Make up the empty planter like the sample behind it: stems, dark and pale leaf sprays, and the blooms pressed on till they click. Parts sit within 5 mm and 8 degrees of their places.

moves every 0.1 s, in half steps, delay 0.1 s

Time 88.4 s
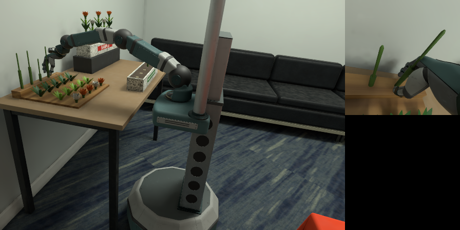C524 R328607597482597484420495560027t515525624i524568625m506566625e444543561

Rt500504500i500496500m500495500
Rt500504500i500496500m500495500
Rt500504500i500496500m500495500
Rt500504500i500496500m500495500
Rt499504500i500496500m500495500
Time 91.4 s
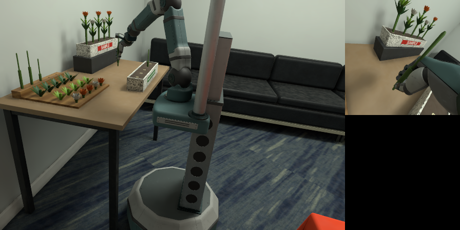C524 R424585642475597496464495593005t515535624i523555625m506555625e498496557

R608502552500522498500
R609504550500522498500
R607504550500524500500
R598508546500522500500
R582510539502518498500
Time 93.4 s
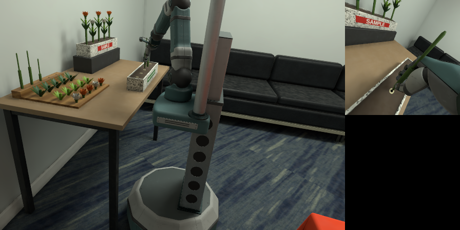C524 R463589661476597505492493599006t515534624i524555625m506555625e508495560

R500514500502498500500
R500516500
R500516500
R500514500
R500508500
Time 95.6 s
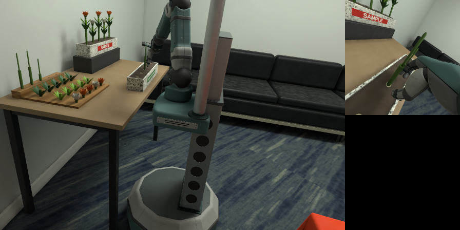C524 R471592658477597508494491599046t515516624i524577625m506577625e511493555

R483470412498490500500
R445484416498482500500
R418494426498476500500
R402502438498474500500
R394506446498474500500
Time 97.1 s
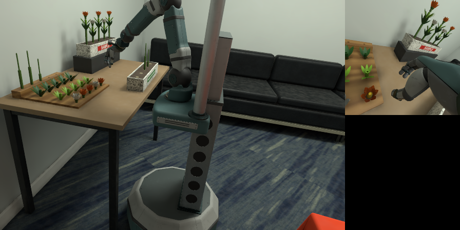C524 R405591615476597491443494582046t515516624i524577625m506577625e493496552

R385510454498484502500
R387510453498484502500
R385510454498484502500
R386510456498484502500
R386510456498486502500
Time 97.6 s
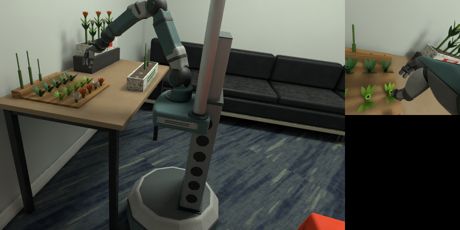C524 R380593605477596487433494574046t515516624i524577625m506577625e480502555

R388512455498486500500
R388512455498488500500
R390514455498488502500
R391516452500488502500
R393518452500488502500
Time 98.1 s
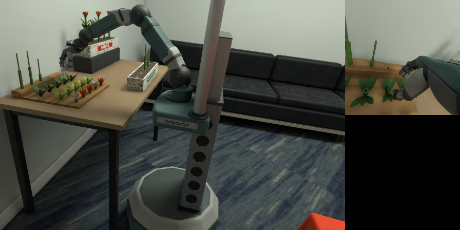C524 R349596593479596482424495564046t515516624i524577625m506577625e459518556

R404520456500490502500
R420522462500492502500
R445518471500494502500
R465514479500496502500
R481508486
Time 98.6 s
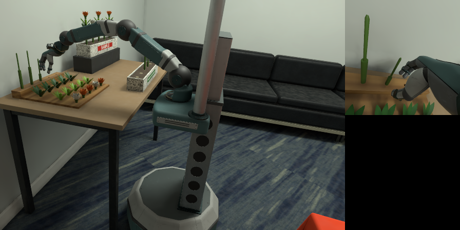C524 R329601583480596481419495558046t515516624i524577625m506577625e447534555

R488506492
R495504497500500500500
R498502498
hold
hold
hold
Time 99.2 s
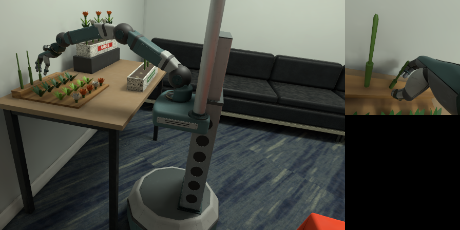C524 R327602582480596480418495557046t515516624i524577625m506577625e446536554

R497512497500498500500t500506500i500495500m501496500
R494524491
R491526488500498500500i500495500m500496500
R493520487500498500500t500504500i500495500m500496500
R496512491t500503500i500495500m500496500
Rt500503500i500495500m500496500
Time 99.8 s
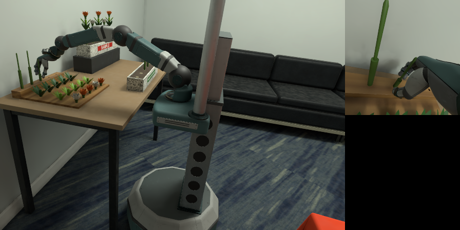C524 R325607580481596480418495556035t516522624i524571625m506572625e444538554

Rt500503500i500495500m500496500
Rt500504500i500495500m500496500
Ri500495500m500496500
Rt499504500i500495500m500496500
Rt499504500i500495500m500496500
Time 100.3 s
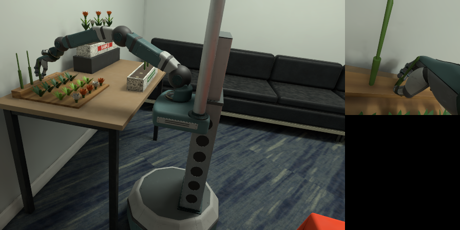C524 R325608579480596480417495556022t516527624i524563625m507565625e444539554

Rt500504500i500495500m500496500
Rt500504500i500494500m500496500
Rt500504500i500494500m500496500
Rt500504500i500494500m500495500
R500496500t500504500i500495499m500495500
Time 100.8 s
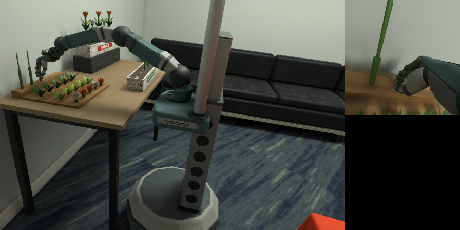C524 R325608579480596480417495556010t515532624i524555626m507559625e444539554

R500476500t500499500i500499499m500495500
R502452502t500503499i499497499m500499499
R518436506500502500500t501509498i499496499m500498499
R538434516500504500500t501512496i499495498m500498498
R565442527500506500500t501511497i499495498
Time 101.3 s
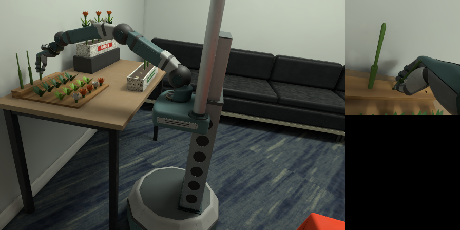C524 R327598580480596480418495557006t515534624i524553626m507557625e448531553

R588454536500508500500t501511497i498494498m499495498
R599468542500510500500t501511497i498493498m499494498
R602478543500512498500t502512496m499493497
R604484545500512498500t502513496
R606486546500514498500
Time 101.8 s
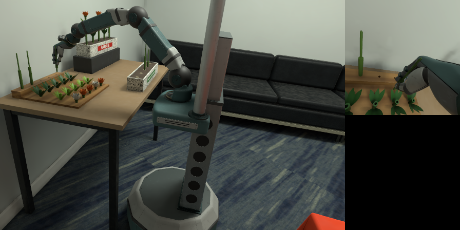C524 R351588590478596482423494564003t515535624i524551625m506557625e467511554

R606490546500514498500m500493497
R604492547500514498500
R604494547500516498500
R606496546500516498500
R607498548500516498500
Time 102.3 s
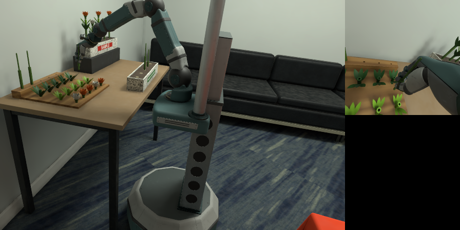C524 R375586600476596485432494573003t515535624i524551625m506557625e481501553

R607498548500518498500
R607498548500518498500
R607498548500520500500
R607498548500520500500
R607498548500522498500
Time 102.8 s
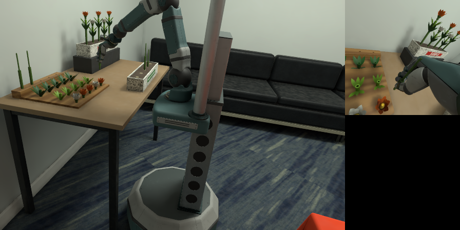C524 R405585613473596489446494584003t515535624i524551625m506557625e499494549

R607498548500522498500
R609498548500524498500
R609500548500524498500
R607502550500524498500
R607504550500526500500
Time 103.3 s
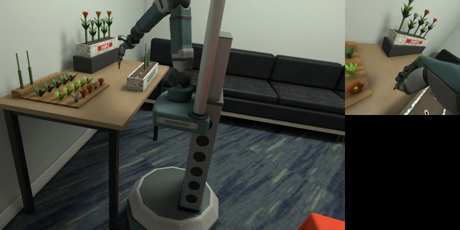C524 R430585623472596494462495593003t515535624i524551625m506557625e508492544

R607506548500526500500
R598508544502524498500
R582510539502520498500
R562510529500514498500
R541506520500510498500
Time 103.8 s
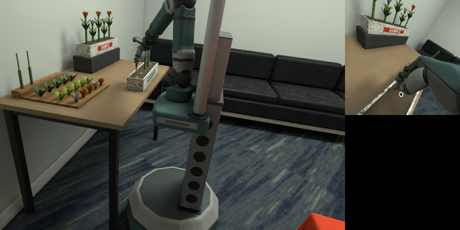C524 R455587635472596501484495599003t515535624i524551625m506557625e513491542

R525504513500506500500
R516502509
R510502506500502500500
hold
hold
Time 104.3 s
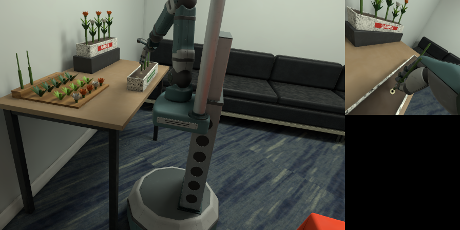C524 R460588637472596502488495599003t515535624i524551625m506557625e514491542

hold
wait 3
R496510501499496496500
R494520499497494495500
R494522501
R498518500
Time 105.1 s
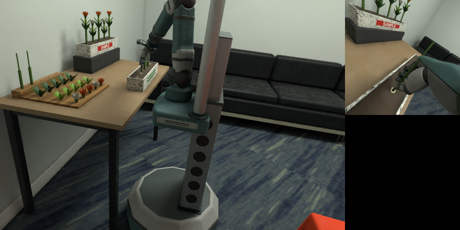C524 R460591637474597500486497599003t515535624i524551625m506557625e513491544

R500516500
R500514500
R500508500
hold
Rt500510497i499496499
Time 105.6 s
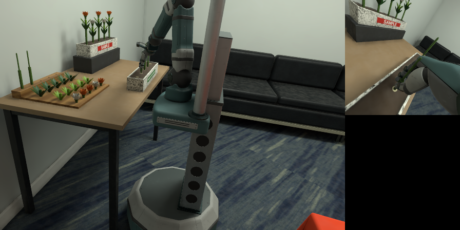C524 R460594638474597500486497599003t515536624i524551625m506557625e511492547

Rt500508498i499497499m500494497
hold
Rt500509497
R500500500i499499499
hold
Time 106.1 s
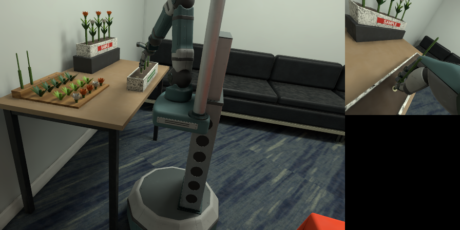C524 R460594638474597500486497599004t515535624i524551626m507557625e512492547

R500502500t500507498i499498499m500495498
R500510500t500502500i500499500m500498500
R500518500t500499500i501500500m500501500
R500518500t500497500i500502500m500503500
R500516500t500495500i500505500m500505500
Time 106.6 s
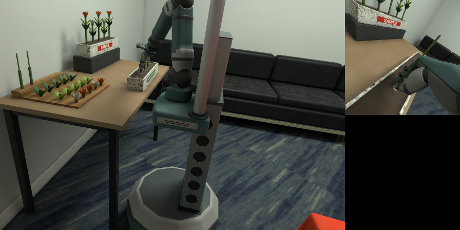C524 R460597638474597500486497599007t515533624i524552625m507559626e511492548

Rt500483499i501521500m500517499
Rt500483500i500519500m500518500
Rt500488500i499519500m500513500
R502498502
R519486504500504500500
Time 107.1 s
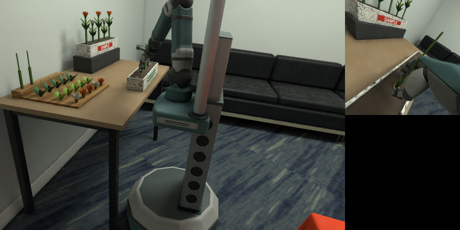C524 R460598638475597500486497599045t515517624i524576626m507577625e510492549

R534472505500508500500
R531452501
R510438500
R471436490500492500500
R438444477500484500500
